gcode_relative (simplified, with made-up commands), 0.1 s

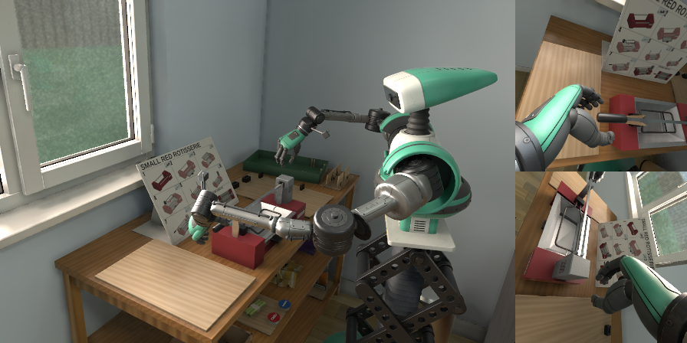R 462 -255 241, 17 -24 -96, 68 73 -6, 29, tips 15 25 124, 23 69 125, 6 68 125, -10 40 66, -21 40 59. L 590 241 179, -36 -73 -58, -88 6 47, 62, tips 15 -8 124, 21 -85 126, 4 -85 125, -12 -85 122, -28 -88 109. Base. Camera 231 1253 789, 21 -91 -37, -97 -25 5

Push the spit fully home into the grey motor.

T1 G91 G1 X-4.5 Y-14.8 Z-13.7 A-1.0 B-0.3 C3.3 S28.5
T2 G91 G1 X0.6 Y-5.3 Z-1.4 A-2.7 B2.0 C2.0 S62.1
